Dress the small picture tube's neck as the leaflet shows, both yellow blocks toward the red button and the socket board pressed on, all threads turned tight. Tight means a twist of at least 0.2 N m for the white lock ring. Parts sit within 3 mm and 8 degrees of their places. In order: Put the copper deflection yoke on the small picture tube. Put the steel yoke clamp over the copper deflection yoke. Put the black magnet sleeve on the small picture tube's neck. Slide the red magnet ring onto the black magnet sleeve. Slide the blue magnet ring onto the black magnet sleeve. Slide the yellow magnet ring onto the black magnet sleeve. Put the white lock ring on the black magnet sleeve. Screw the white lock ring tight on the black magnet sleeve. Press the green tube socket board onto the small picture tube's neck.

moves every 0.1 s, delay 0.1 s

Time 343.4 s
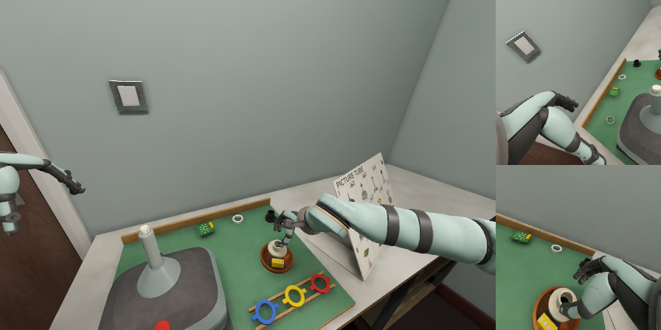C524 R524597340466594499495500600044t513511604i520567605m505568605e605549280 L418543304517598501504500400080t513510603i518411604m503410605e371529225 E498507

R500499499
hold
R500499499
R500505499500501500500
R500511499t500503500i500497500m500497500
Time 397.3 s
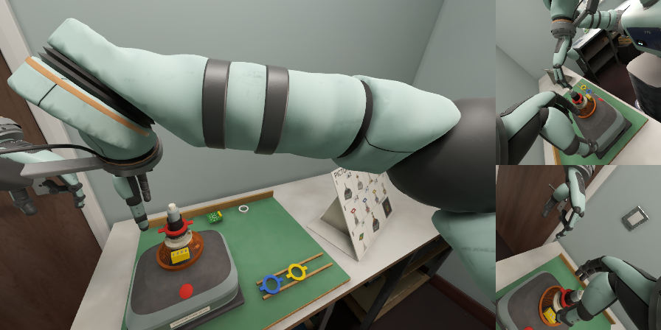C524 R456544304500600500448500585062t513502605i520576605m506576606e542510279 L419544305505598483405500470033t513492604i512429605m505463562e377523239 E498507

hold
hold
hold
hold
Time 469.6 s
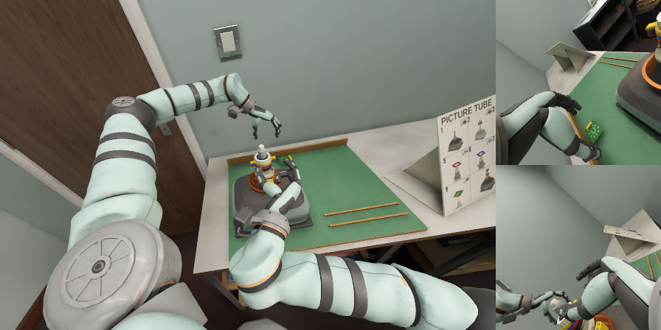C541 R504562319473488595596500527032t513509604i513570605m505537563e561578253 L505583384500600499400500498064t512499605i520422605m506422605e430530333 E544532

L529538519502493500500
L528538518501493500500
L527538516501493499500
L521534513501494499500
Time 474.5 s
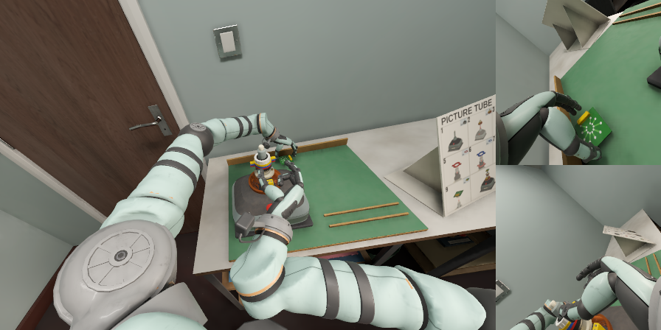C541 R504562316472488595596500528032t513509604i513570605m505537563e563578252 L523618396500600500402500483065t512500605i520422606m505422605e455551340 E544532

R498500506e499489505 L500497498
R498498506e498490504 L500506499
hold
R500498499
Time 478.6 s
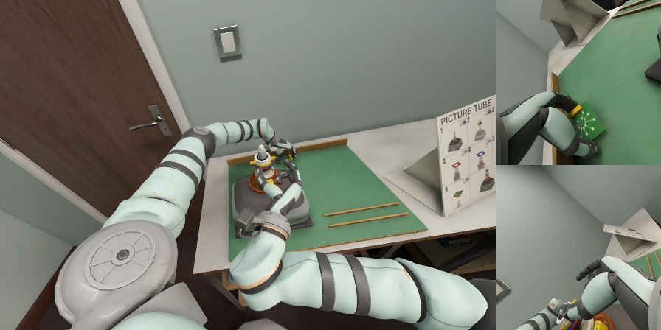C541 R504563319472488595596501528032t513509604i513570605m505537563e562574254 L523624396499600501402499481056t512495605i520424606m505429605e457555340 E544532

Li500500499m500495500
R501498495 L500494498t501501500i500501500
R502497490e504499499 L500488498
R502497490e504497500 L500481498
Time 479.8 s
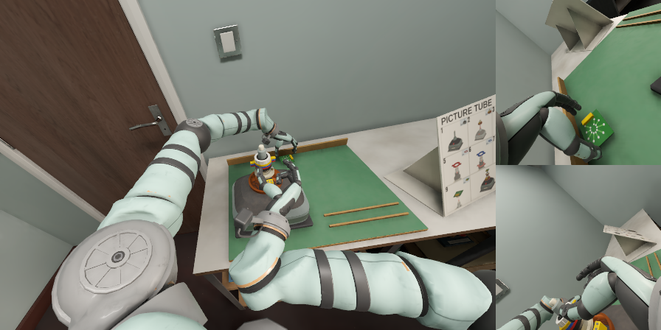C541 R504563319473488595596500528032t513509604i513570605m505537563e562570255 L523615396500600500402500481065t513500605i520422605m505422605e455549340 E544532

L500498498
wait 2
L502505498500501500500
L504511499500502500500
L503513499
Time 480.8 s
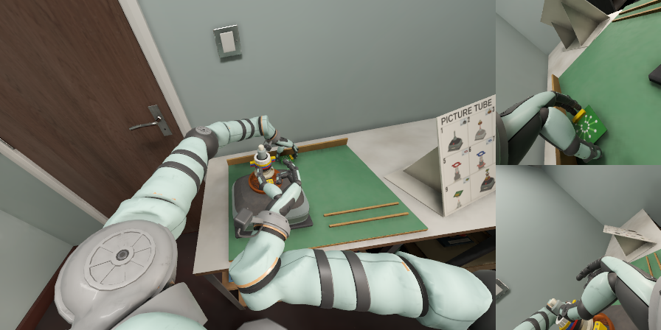C541 R504563319473488595596500528032t513509604i513570605m505537563e562570255 L525623397500600499401500483065t513500605i520422605m505422605e459555340 E544532

hold
hold
Lt500498500i500502500m500503500
Lt500492500i500508500m500508500
Lt500488500i500512500m500512500
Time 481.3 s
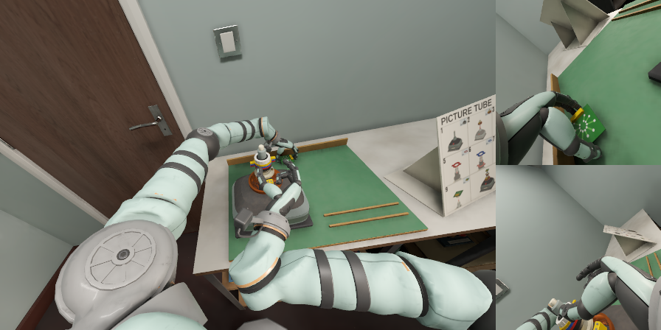C541 R504563319473488595596500528032t513509604i513570605m505537563e562570255 L525624397500600499402500483063t513499605i520423605m505423605e459556340 E544532

Lt500499500i500501500m500501500
Lt500495500i500501500m500502500
Lt500489500i499502500m500503499
Lt500486499i499506500m500506499
Lm500506499
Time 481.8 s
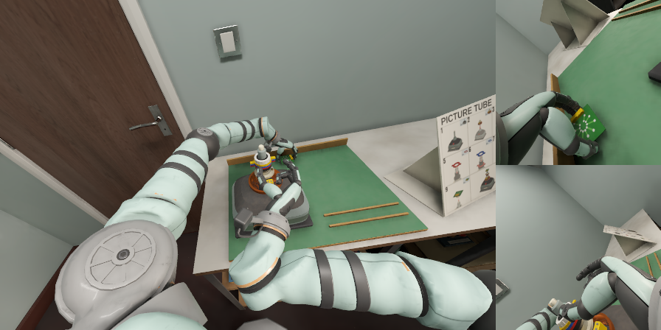C541 R504563319473488595596500528032t513509604i513570605m505537563e562570255 L525624397500600499402500483053t513493605i520428605m505428605e459556340 E544532

Lt501487499i500508500m500508499
Lm500509499
hold
Lm500508499
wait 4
L499497498
hold
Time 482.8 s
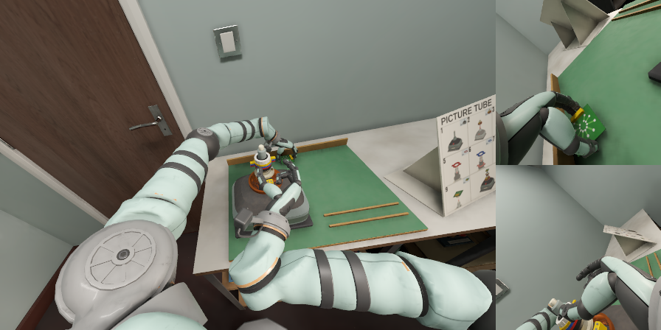C541 R504563319473488595596500528032t513509604i513570605m505537563e562570255 L525624397500600499402500483051t513493605i520429606m506429605e459556340 E544532

L500497497
hold
hold
L499488498
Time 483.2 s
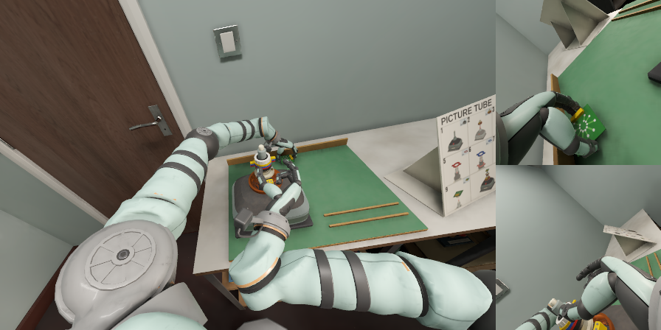C541 R504563319473488595596500528032t513509604i513570605m505537563e562570255 L524624396500600500402500483051t513493605i520429606m506429605e459556340 E544532

L499477498501501500500
L500468497500507500500
L500461496500514500500
L499457494500518500500
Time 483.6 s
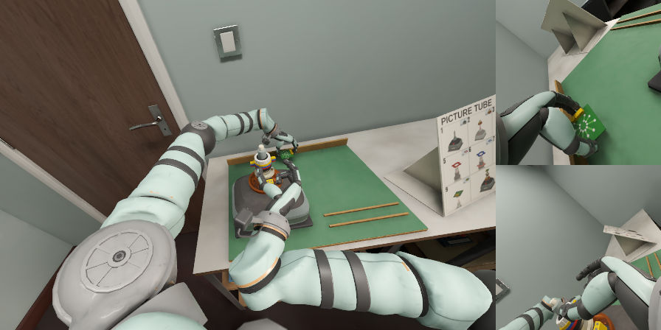C541 R504563319473488595596500528032t513509604i513570605m505537563e563570255 L524613396500600500400500490051t513493605i520429606m506429605e458551340 E544532

L498457492500518501500
L497457491500518501500
L496457489499519500500
L495458486499519500500
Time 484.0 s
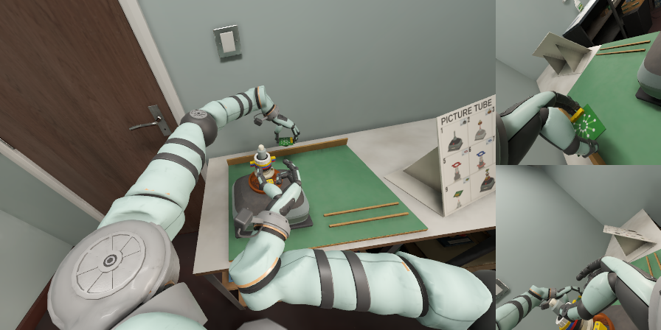C541 R504563319473488595596500528032t513509604i513570605m505537563e562570255 L523595394500600500402500518051t513493605i520429606m506429605e461544340 E544532

L494459483500518501500
L493460480500518501500
L492461478499519500500
L490464476499519500500
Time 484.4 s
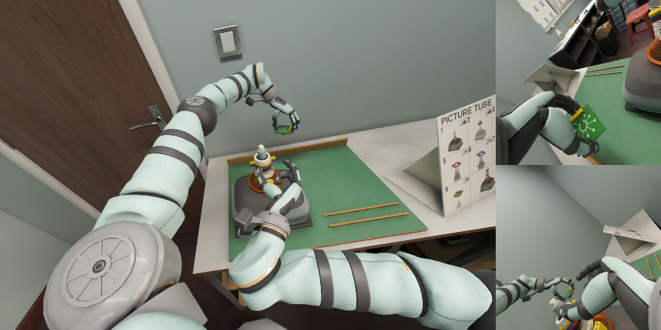C541 R504563319473488595596500528032t513509604i513570605m505537563e562570255 L521578387499600500411499545051t513493605i520429606m506429605e463536339 E544532

L489466474499518501500
L488468471500518501500
L487469469500519501500
L486472467499519501500
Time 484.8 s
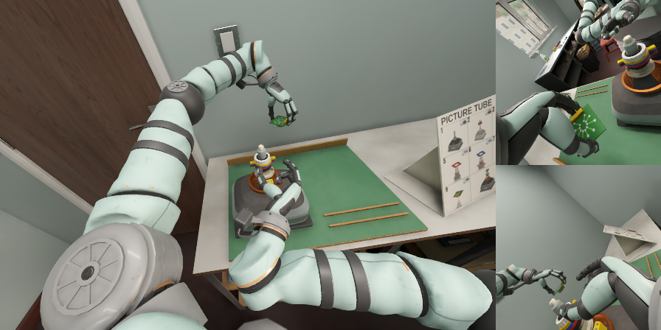C541 R504563319473488595596500528032t513509604i513570605m505537563e562570255 L516563377499600500427499568051t513493605i520429606m506429605e459527337 E544532

L486475465499519501500e487482494
L485478464499519501500
L484481463499518501500
L484484462499518500500
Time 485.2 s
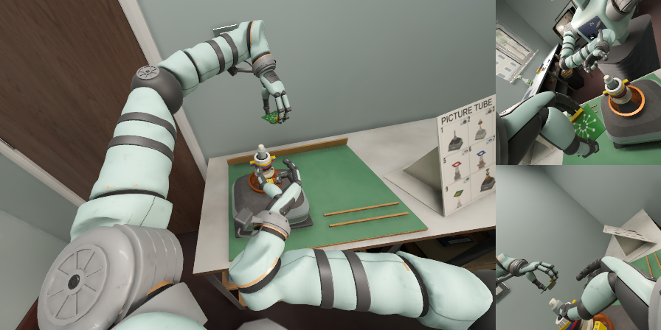C541 R504563319473488595596500528032t513509604i513570605m505537563e562570255 L509553362498600500449499586051t513493605i520429606m506429605e451519334 E544532

L483487461499519501500
L483490461499519501500
L484494462499518501500
L487500466500515501500
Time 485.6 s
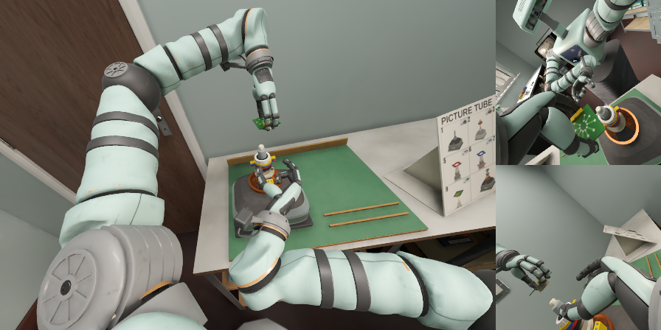C541 R504563319473488595596500528032t513509604i513570605m505537563e563570255 L502548346498600501475499597051t513493605i520429606m506429605e441515331 E544532

L489506473500512501500
L494509484499508500500
L498510493499504500500
L500506497
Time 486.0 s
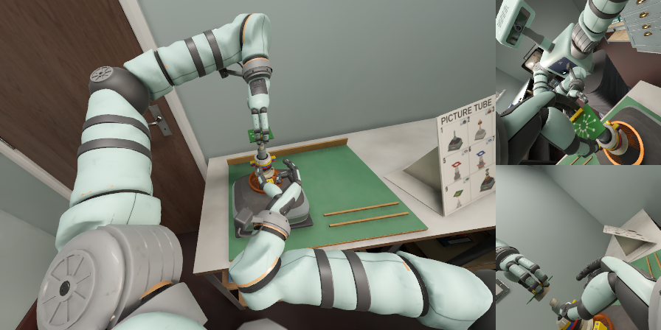C541 R504563319473488595596500528032t513509604i513570605m505537563e563570255 L498551337498600501491499600051t513493605i520429606m506429605e435516330 E544532

L500501498
hold
hold
L500501499
L499504501499500499500
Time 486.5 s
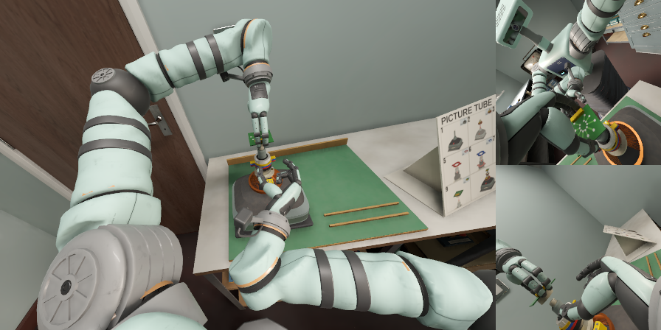C541 R504563319473488595596500528032t513509604i513570605m505537563e563570255 L498553337498600501491499600051t513493605i520429606m506429605e435517330 E544532

L499505500
L500504499
L500503498
R500498498 L500502498
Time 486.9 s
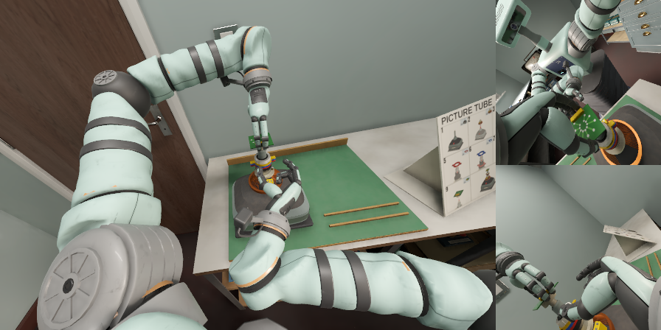C541 R504563319473488595596500528032t513509604i513570605m505537563e563570255 L498556338499600499491500600051t513493605i520429606m506429605e435518330 E544532

hold
hold
R497497507e497487504
R494495516501499501500
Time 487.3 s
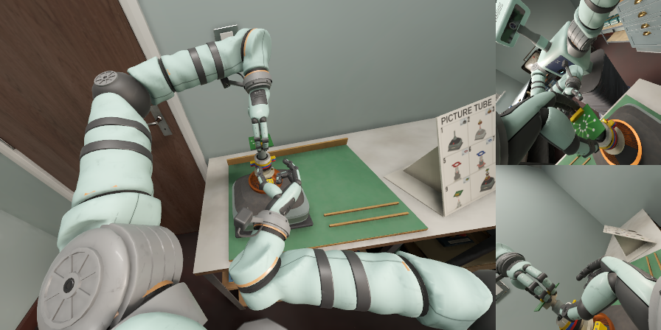C541 R504563319473488595596500528032t513509604i513570605m505537563e563570255 L498556338499600500491500600051t513493605i520429606m506429605e435518331 E544532

R493495522 Lt499486499m499507499
R493495525500500500500
R493495524
R494495520
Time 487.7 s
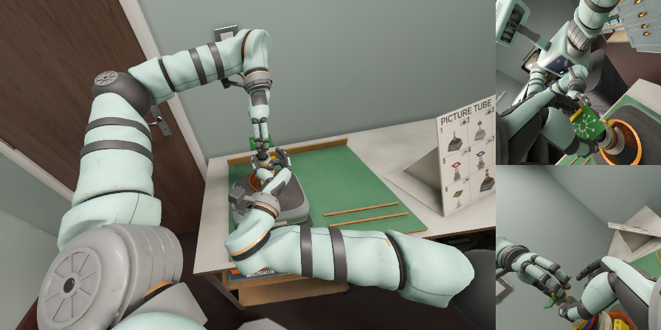C541 R501561330473487595596500528032t513509604i513570605m505537563e558562258 L498557338499600500491500600051t512493605i520429606m505429605e435518331 E544532

R496496511e493499502
Re499512498
R500499500t500505500i500495500
R499498503t500510500i500489500 Lt502486498i500508499m500507499
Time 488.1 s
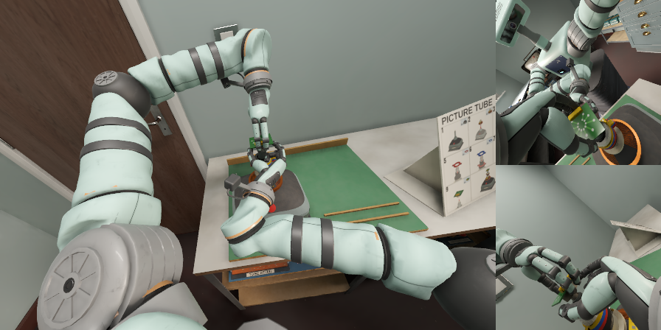C541 R499560335472488595596500528032t513509604i513570605m505537563e554562259 L498556338499600500491500600045t512489605i520430606m505433605e435518330 E544532

R498497505t500512500i500488500 L500499498t502487498i499510499m500506499
R499497503t500511500i500488500 Lt503487498i499510499
Rt500501500i500498500m500500499 Lt502486498
Rt500504499i500496499m500500498
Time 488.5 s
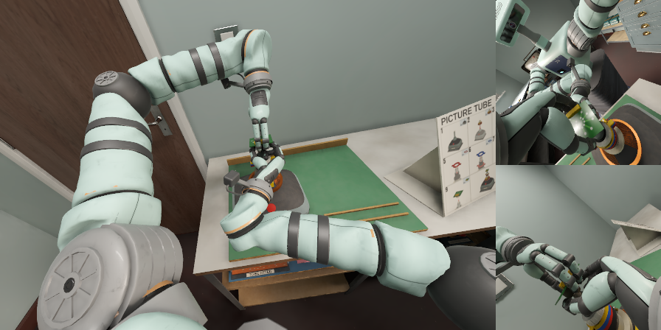C541 R498560337472488595596500528016t513519605i513558605m505536563e553561259 L498557338499600500491500600042t512489604i520432605m505436604e435518331 E544532

Rt501506498i501495498m500500497
Ri501494498
Rt501508498i501492498m500500497
Rm500500497
Rt501509499 Lt503487499m500502500
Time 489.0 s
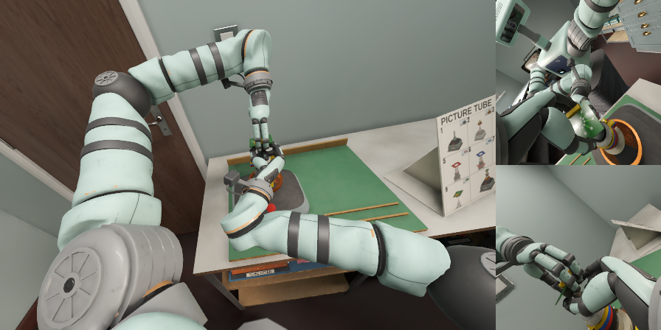C541 R498560337472488595596500528014t513520604i513556604m505537559e553561259 L498557338499600499491500600042t512488604i520432605m505436604e435518331 E544532

Rm500500497 Li499507500
Lt503488499
Rm500500497 Lt502489499i500506500
hold
Rt500505499i500496499m500500499 Lt502488498i499509499
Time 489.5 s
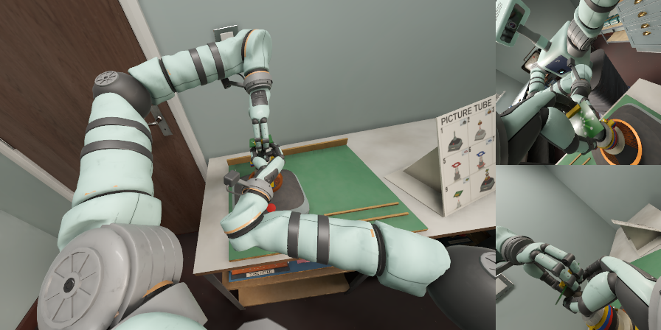C541 R498560337472488595596500528014t513520604i513556605m505537555e553561259 L498557338499600499491500600042t512488605i520431605m505436605e435518331 E544532

Rt500501500i500499500m500500501
Rt500499500i500501500
Rt500499500i500502500 Lt503487498m500503499
Rt500498500i500502500
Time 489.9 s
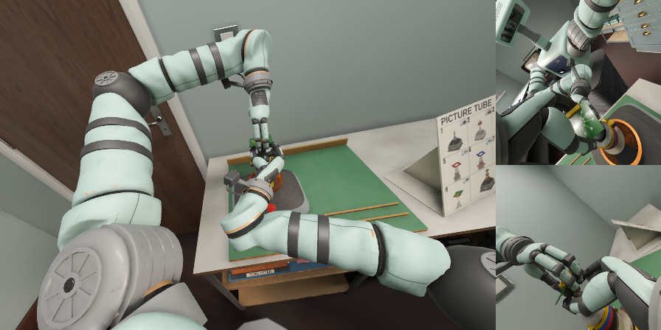C541 R498560337472488595596500528016t512519605i513558605m505537555e553561259 L498557338499600499491500600042t512489604i520432605m505436605e435518331 E544532

Rt500498500i500502500
Rt500492499i500508500m500500502
Rt500492499m500500504
Rt500494500m500500505
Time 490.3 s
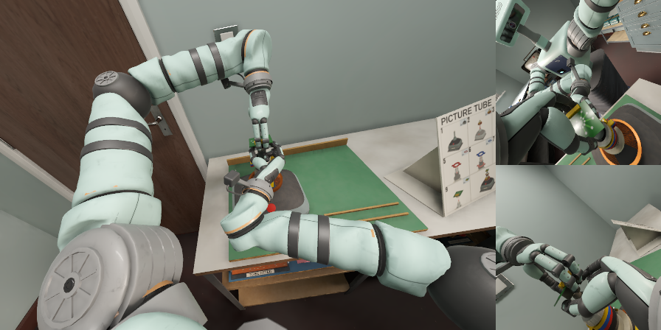C541 R499560337472488595596500528023t512514604i513563605m505537556e553561259 L498557338499600500491500600042t514489604i520432605m505437604e435518331 E544532

Rt500498500m500500504
Ri500501501m500500503
hold
Ri500501500e499503500
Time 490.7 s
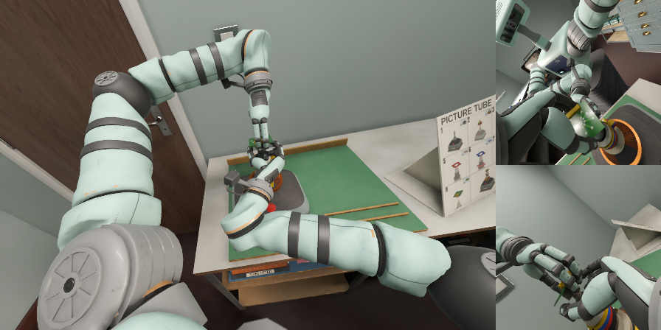C541 R499560337472488595596500528029t512510604i513567605m505536561e553561259 L498557338499600500491500600042t514489604i520432605m505437604e435518331 E544532

R499499499m500500501e499514498
Re498523495
Re497525494 Lt500487498i500507500m500502500
R501498498502500500500 L500498498502500501500
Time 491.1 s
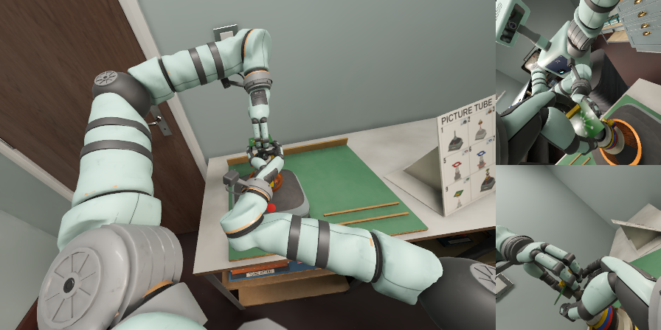C541 R498560337472488595596500528029t512510604i513568605m505536562e552567258 L498557338499600500491500600042t514489604i520432605m505437604e435518330 E544532

R500499498504500501500 L500498498504499502500
R500499498506500502500 L500497498506498502500
R500500498508501502500e497497501 L500497498507498503500
R500500498509501502500 L500497499509497504500
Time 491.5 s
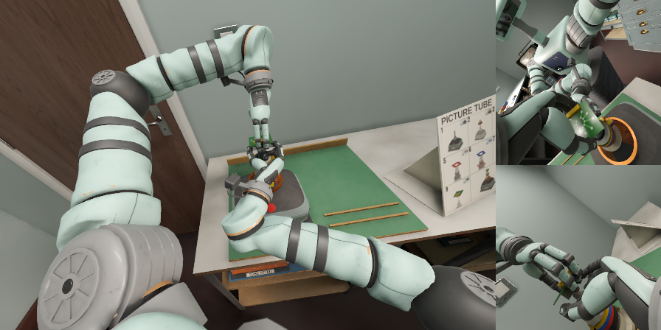C541 R498560337473481594596500528029t512510604i513568605m505536562e552571257 L498556338496600506490493599042t512489604i520432605m505436604e434517330 E544532

R500500499509501502500 L501498499510497504500
R500500499508501502500 L501498498509498503500
R500499498507500502500e495507498 L500498498507498503500
hold
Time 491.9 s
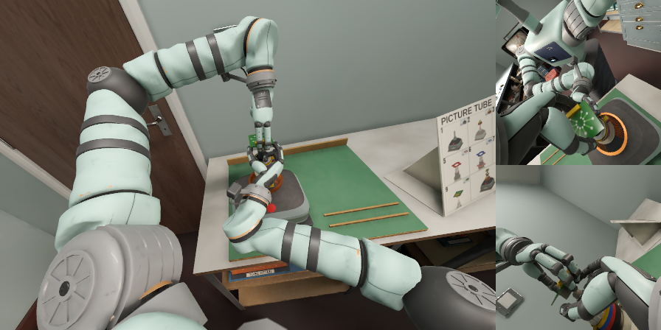C541 R499560337475468591596500526029t512510604i513568605m505536562e549572257 L498556339490598520487479597042t512489604i520432605m505436604e435516330 E544532

R500499498
hold
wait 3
L501500498t502487499
L501501498500500499500
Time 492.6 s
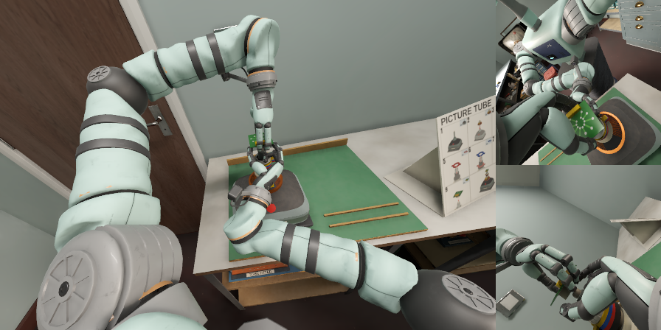C541 R498561337475466591596500527029t512510604i513568605m505536562e549573257 L498556339489597521486478596042t512489604i520432605m505436604e435516329 E544532

L500501498
L500501498
L500501499
L500501499
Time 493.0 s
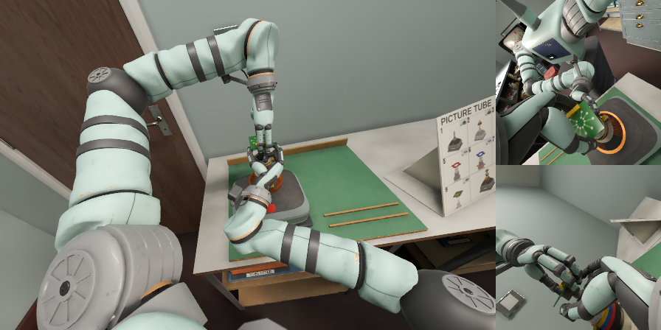C541 R498561337475466591596500527029t512510604i513568605m505536562e549573257 L498557339490597521486478597042t513489605i520432605m505436604e434516330 E544532

hold
L500499498
hold
hold
R500498499501501500500t500503500i500497500
